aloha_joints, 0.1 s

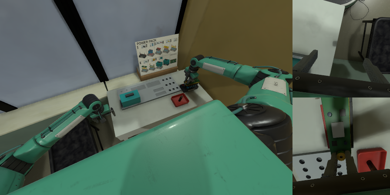R joints 39 73 -57 83 79 -72 -82, 516 -602 855, 0 0 -100, -100 1 0, 19. L joints 43 34 -68 110 52 -96 67, 473 122 845, 0 0 -100, 0 100 0, 110. Torso joints 716. Base. Camera 119 -30 1494, 50 -23 -83, -41 -91 0
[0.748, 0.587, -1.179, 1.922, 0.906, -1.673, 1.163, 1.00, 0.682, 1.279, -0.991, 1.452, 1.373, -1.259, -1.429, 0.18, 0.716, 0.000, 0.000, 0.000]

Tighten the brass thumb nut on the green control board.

[0.748, 0.587, -1.179, 1.922, 0.906, -1.673, 1.164, 1.00, 0.660, 1.274, -0.962, 1.451, 1.365, -1.266, -0.943, 0.00, 0.716, 0.000, 0.000, 0.000]
